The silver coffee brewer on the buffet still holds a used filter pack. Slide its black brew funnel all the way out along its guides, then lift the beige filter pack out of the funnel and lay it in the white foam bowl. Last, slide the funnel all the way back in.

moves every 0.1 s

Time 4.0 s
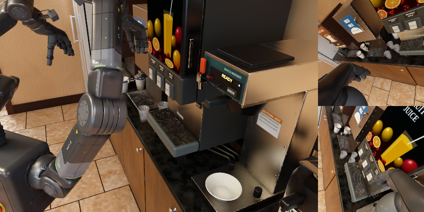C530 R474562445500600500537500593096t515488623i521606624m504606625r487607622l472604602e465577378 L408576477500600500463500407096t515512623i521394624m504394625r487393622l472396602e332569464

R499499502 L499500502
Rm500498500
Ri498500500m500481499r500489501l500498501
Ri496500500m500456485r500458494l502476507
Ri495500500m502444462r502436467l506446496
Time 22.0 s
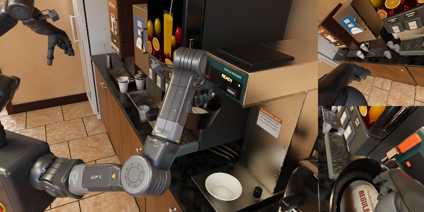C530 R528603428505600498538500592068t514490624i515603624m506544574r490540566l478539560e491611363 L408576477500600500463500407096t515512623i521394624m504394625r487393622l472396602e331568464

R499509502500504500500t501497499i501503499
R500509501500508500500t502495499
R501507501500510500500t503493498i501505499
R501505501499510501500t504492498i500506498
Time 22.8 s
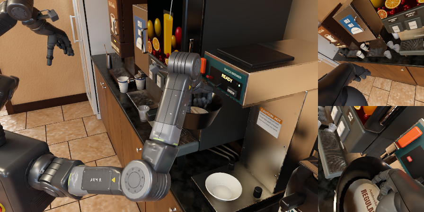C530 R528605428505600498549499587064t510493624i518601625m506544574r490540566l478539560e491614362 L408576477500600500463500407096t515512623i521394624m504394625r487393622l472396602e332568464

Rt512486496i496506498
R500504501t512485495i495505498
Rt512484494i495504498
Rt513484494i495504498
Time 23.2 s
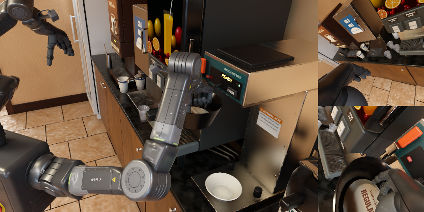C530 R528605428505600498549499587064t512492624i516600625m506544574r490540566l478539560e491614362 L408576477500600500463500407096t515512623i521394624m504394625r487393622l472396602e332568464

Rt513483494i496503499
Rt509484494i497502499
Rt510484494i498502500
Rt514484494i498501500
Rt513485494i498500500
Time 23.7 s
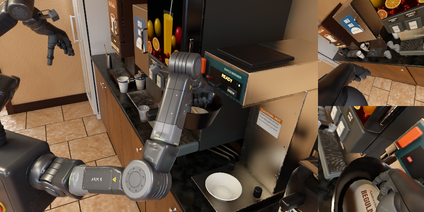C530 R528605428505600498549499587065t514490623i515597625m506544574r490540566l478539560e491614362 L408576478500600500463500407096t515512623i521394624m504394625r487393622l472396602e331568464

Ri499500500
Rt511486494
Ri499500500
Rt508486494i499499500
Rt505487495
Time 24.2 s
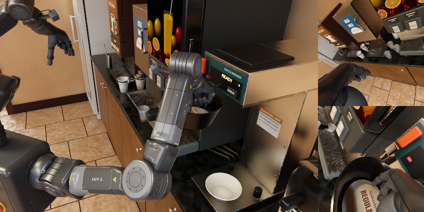C530 R529605428505600498549499587066t516490623i514597625m506544574r490540566l478539560e491614362 L408576478500600500463500407096t515512623i521394624m504394625r487393622l472396602e331568464

Rt503487495
Rt502488495i500498501
Rt501501501i500492502
Rt501509503i501491502m500500498r500500498l501500499
R498502498t501512503i501490501m500500497r500500497l501500497
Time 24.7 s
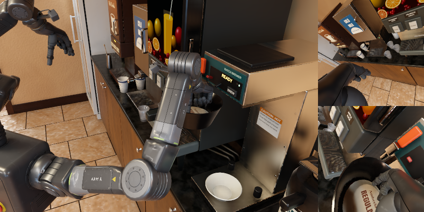C530 R528605428505600498550499587065t514491624i514597626m506544573r490540565l479539559e491614362 L408576478500600500463500407096t515512623i521394624m504394625r487393622l472396602e331568464

R499497498
R499490499t502510502m500500497r500500497
R497480499t501508502m500500497r500500497l501501497
R492471499500498499500
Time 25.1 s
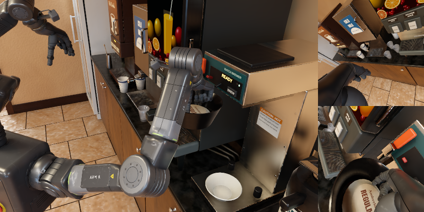C530 R528602427504600497550500586065t516491624i515598625m506544570r490540562l479539556e490610362 L409576477500600500463500407096t515512623i521394624m504394625r487393622l472396602e331568464

R489464498499495498500t499510502m500500497r500500497
R488461495499493496500t500511502m500500497r500501497l500500498
R490461491500494494500
R494467489501495494500m500500497r500501497l500500498
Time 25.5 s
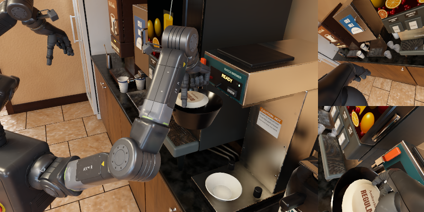C530 R524587424510599497543498590065t516491624i515598625m506544566r490541559l479540553e485600364 L408576478500600500463500407096t515512623i521394624m504394625r487393622l472396602e331568464

R497479492501497496500
hold
Rm500501498r500501499l500501499
hold
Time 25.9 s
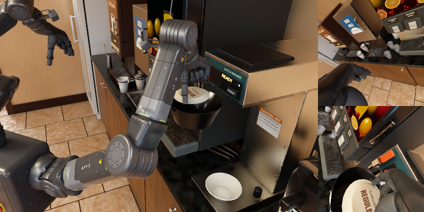C530 R524583422512599498541496591065t516491624i515598625m506544564r490541557l479540552e483597365 L408576477500600500463500407096t515512623i521394624m504394625r487393622l472396602e331568464

hold
R501498495500500499500r499501499l500501499
R506497483502500498500
R513497468503500498500
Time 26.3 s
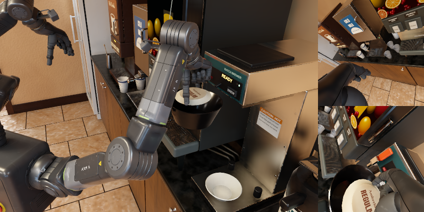C530 R526583419514599500541494591065t516491624i515598625m506545563r490542556l478542551e483598363 L408576478500600500463500407096t515512623i521394624m504394625r487393622l472396602e331568464

R518496456505500497500
R521496449505501496500
R522497447505501495500
R520507451504501496500
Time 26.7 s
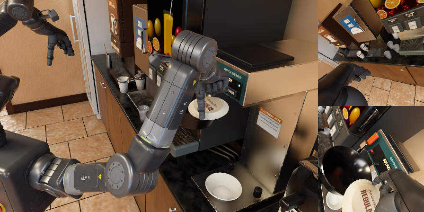C530 R534582398519598507542486590065t516491624i515597625m506545563r489542556l478542551e483603357 L408576477500600500463500407096t515512623i521394624m504394625r487393622l472396602e331568464

R518520457503500497500e503528480
R514536470502501498500e506539476
R509548484500501500500e508551478
R504549496e514553489
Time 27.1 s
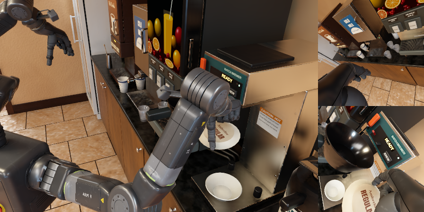C530 R539595387521597509542482589065t516491624i515597625m506545563r489542556l478542551e485618349 L408576477500600500463500407096t515512623i521394624m504394625r487393622l472396602e331569464

R501540502
R500532504499500501500e514537506
R499529504e508533503
R499529502498500501500e499527493
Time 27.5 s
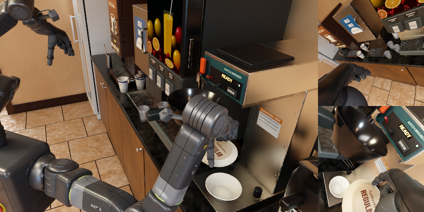C530 R540611388520598509542483589065t516491624i515597625m506545563r489542556l478542551e491634350 L408576478500600500463500407096t515512623i521394624m504394625r487393622l472396602e331569464

R499530501e489519480
R500533501499500501500e480516471
R501540502499500502500e476517469
R501549502499500502500
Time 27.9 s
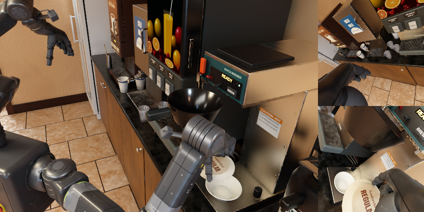C530 R540626388519598507543486589065t516491624i515597625m506545563r489542556l478542551e485641341 L408576477500600500463500407096t515512623i521394624m504394625r487393622l472396602e331569464

R502555503499500502500
R502558503499500502500
R501557503
R501556502499500501500t501510502i500488502r500501500
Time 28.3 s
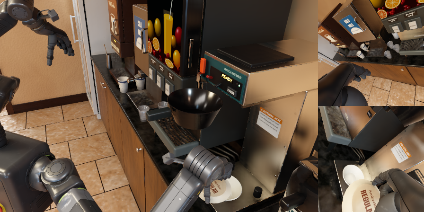C530 R541649388517598506543488590065t516491624i515597625m506545563r489542556l478542551e475650332 L408576477500600500463500407096t515512623i521394624m504394625r487393622l472396602e332569464

R501556504499500502500
R503556507498501502500
R506554514498501502500e494515498
R509550522498501502500
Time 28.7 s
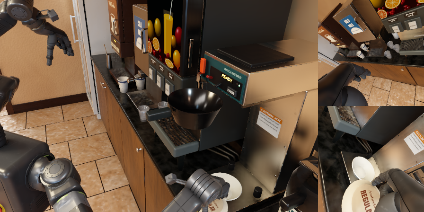C530 R543671391514599503544491589066t517490624i515597625m506545563r490543556l478542551e470656328 L408576477500600500463500407096t515512623i521394624m504394625r487393622l472396602e331569464

R513542532499502503500
R516534541498502503500
R519523549498503503500
R521513553498503502500
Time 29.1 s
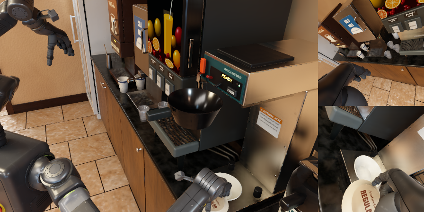C530 R550684407509600501547495588066t517490624i515597625m506545563r490543556l478542551e478655334 L408576477500600500463500407096t515512623i521394624m504394625r487393622l472396602e331569464

R521506555498503502500e536489538
R521504557498503503500t499511502
R519502550498503502500
R515501540498502502500
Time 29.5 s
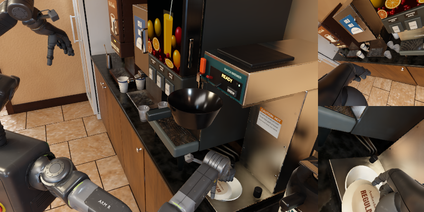C530 R557686424505600498550499587065t516490624i515597625m506545563r490543556l478542551e491650349 L408576477500600500463500407096t515512623i521394624m504394625r487393622l472396602e331568464

R509499525
hold
hold
hold
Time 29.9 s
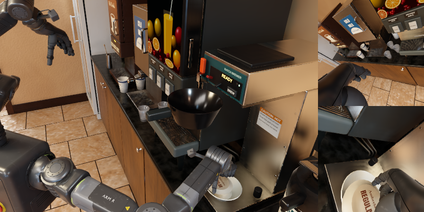C530 R560687430504600497551500586065t516490623i515597625m506545563r490543556l478542551e495648355 L408576477500600500463500407096t515512623i521394624m504394625r487393622l472396602e331568464

R499498501
R500499503
R504503507
R508507512
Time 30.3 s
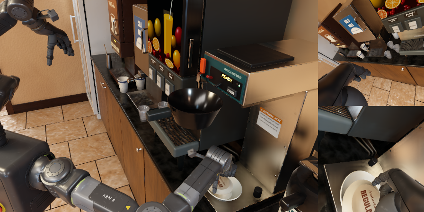C530 R561688432504600497551500586065t516490623i515597625m506545563r490543556l478542551e495648355 L408576477500600500463500407096t515512623i521394624m504394625r487393622l472396602e331568464

R513511518
R516514520
R516518520
R514519517500501499500
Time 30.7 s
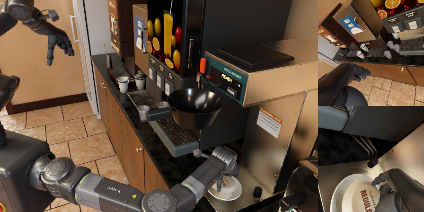C530 R567694439504600497551501586065t516490623i515597625m506545563r490543556l478542551e499646363 L408576477500600500463500407096t515512623i521394624m504394625r487393622l472396602e331568464

R508518511
R502515505
R499511501
R498508500
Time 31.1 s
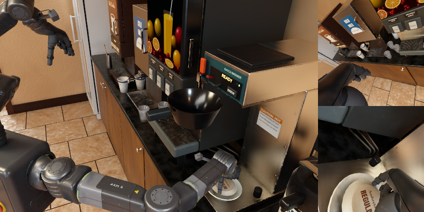C530 R569700440505600497551500586065t516490623i515597625m506545563r490543556l478542551e500645367 L408576477500600500463500407096t515512623i521394624m504394625r487393622l472396602e331568464

hold
hold
hold
R499498501
Rt499510502i501489501
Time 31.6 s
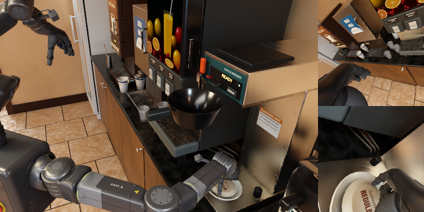C530 R569701440505600497551500586065t516490623i515597625m506545563r490543556l478542551e500645367 L408576477500600500463500407096t515512623i521394624m504394625r487393622l472396602e331568464

Rt499505501i500495501
Rt501500500i500501500
R499497501t501499500
R499495501t501498500i500501500
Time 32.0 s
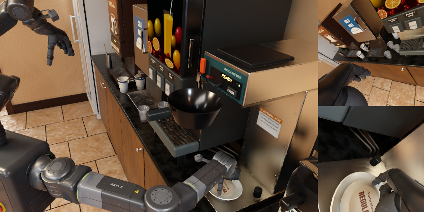C530 R569701440505600497551500586067t516489623i515598625m506545563r490543556l478542551e500645367 L408576477500600500463500407096t515512623i521394624m504394625r487393622l472396602e331568464

R499491501t500497499i500504499m500500502r500499501l500499501
R499487500t499497499i500507498m500499505r500500503
R496478498t499499500m500498507r500498506l501498505
R493467494500499500500m500499507r500499504l501499504
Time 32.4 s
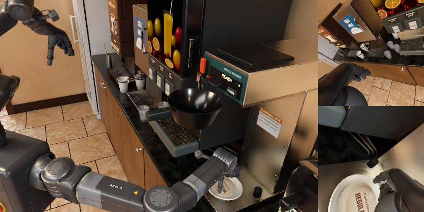C530 R568695440505600497551500586073t515486622i515604624m506543568r490542560l478540553e500645366 L408576477500600500463500407096t515512623i521394624m504394625r487393622l472396602e331568464

R486465482499497498500m500500506r500497504l501499506
R478473467498494495500i501501500m500500504r500498504e483512465
R472483454497492492500t500501500m500500503l500500504
R470491449497490491500l500500502
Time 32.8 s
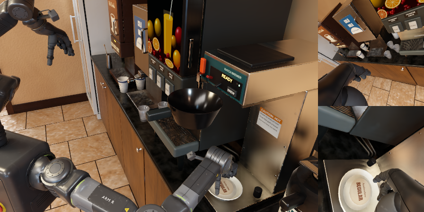C530 R560685427513599495544498590072t515487623i515606623m506543574r490539565l478539559e494649354 L408576478500600500463500407096t515512623i521394624m504394625r487393622l472396602e331569464

R470494447496490491500r500501502
R470496448496490491500
R470494449496490491500t501500500e461516459
R469491450496489490500e459517463
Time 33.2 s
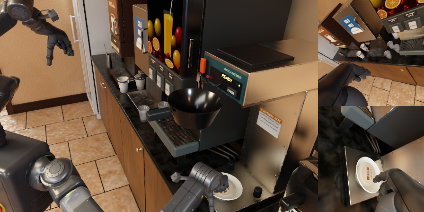C530 R551683408525597493533498594072t515488623i516606623m506543574r490540566l478539559e479654336 L408576477500600500463500407096t515512623i521394624m504394625r487393622l472396602e331569464

R467484453497488490500e458518468
R466476457497488489500t499500500
R466468464498488488500
R467461472499488488500
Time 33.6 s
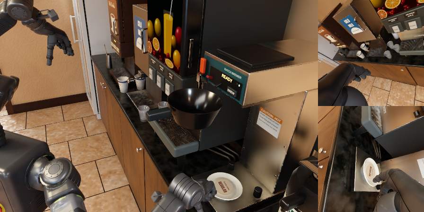C530 R538675391541591495518498598072t515488623i516606624m506543574r490540566l478539559e463660325 L408576477500600500463500407096t515512623i521394624m504394625r487393622l472396602e331568464

R468454479499488489500
R470451485500489489500e485503493
R471449489500489489500e493503497
R472448490501489489500e500502501
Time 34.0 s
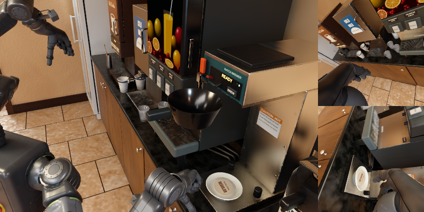C530 R525654384557582502501496600072t515487623i516606624m506543574r490540566l478539559e456662321 L408576477500600500463500407096t515512623i521394624m504394625r487393622l472396602e332569464

R472447491501489490500e510505506
R471446491501489489500e513501507
R472447491501489489500
R472447491500489489500
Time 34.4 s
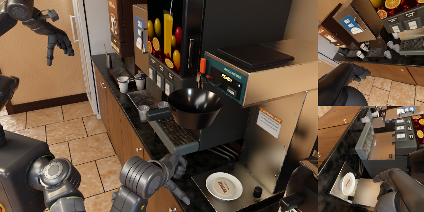C530 R516636380566574511488496599072t515487623i516606623m506543574r490540566l478539559e459662323 L408576477500600500463500407096t515512623i521394624m504394625r487393622l472396602e332569464

R471448492500489489500
R470447493501489489500e506475499
R469448498501489489500e504473498
R467450504501489490500e505471500 Le501500499
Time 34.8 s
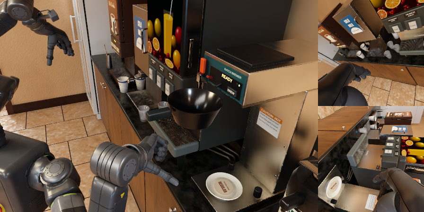C530 R504614377575562522472499596072t515487623i516606624m506543574r490540566l478539559e461653323 L408576477500600500463500407096t515512623i521394624m504394625r487393622l472396602e332569464

R465456516501490491500e507473502
R464465529502492493500e507476503
R468472538502493494500e507477504
R474479540502494496500
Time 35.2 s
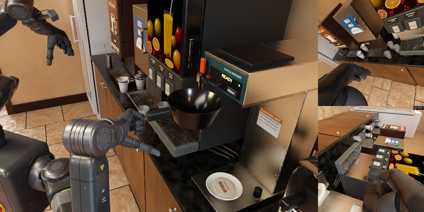C530 R492602386578555530464500593072t515487623i516606624m506543574r490540566l478539559e464642324 L408576477500600500463500407096t515512623i521394624m504394625r487393622l472396602e332569464

R489486534
R505493523501498499500
R512497513
R508499506
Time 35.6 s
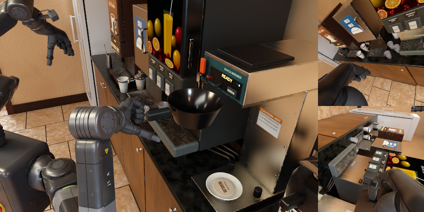C530 R493598396578553533460500592072t515487623i516606624m506543574r490540566l478539559e467638326 L408576477500600500463500407096t515512623i521394624m504394625r487393622l472396602e332569464

hold
hold
hold
hold
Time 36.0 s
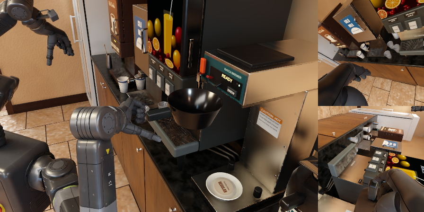C530 R492598396578553534460500592072t515487623i516606624m506543574r490540566l478539559e468638326 L408576477500600500463500407096t515512623i521394624m504394625r487393622l472396602e332569464

hold
hold
hold
hold
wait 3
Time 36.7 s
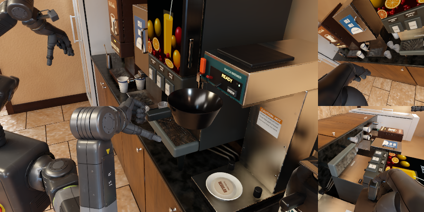C530 R493598396578553534460500592072t515487623i516606624m506543574r490540566l478539559e468638326 L408576477500600500463500407096t515512623i521394624m504394625r487393622l472396602e332569464

hold
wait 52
R510499507
R521499512
R534499518
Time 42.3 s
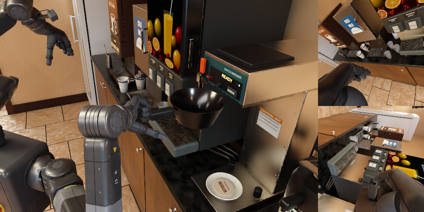C530 R496598397578553534460500592072t515487623i516606623m506543574r490540566l478539559e469638327 L408576477500600500463500407096t515512623i521394624m504394625r487393622l472396602e332569464

R543499522i499500500
R551499526e518496515
R555499528i498499500
R555499527i498499500
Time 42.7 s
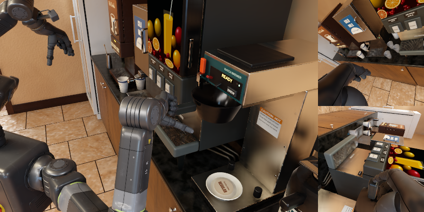C530 R517598407577553534459500591072t515487623i516606623m506543574r490540566l478539559e477636334 L408576477500600500463500407096t515512623i521394624m504394625r487393622l472396602e332569464

R552499526i498499500
R546499523
R540499521i498499500
R532499517i498499500
